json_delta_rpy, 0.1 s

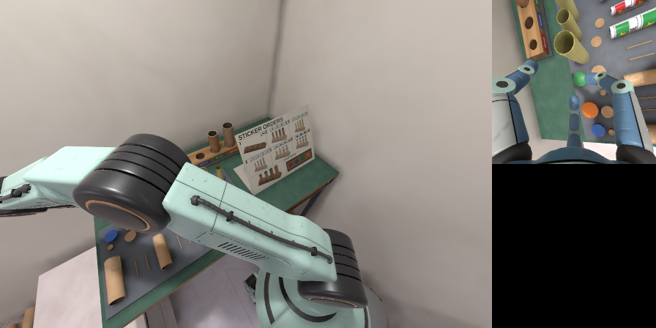R 475 328 190, 20 -52 -83, -60 60 -52, 67, tips 0 -67 147, 24 14 147, -25 14 147. Base. Camera 34 168 700, 53 -35 -77, -56 -83 0

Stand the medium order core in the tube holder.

{"arm": {"position": {"x": -15.5, "y": 19.8, "z": -5.0}, "rotation": {"roll": 4.3, "pitch": -0.6, "yaw": -4.0}}}
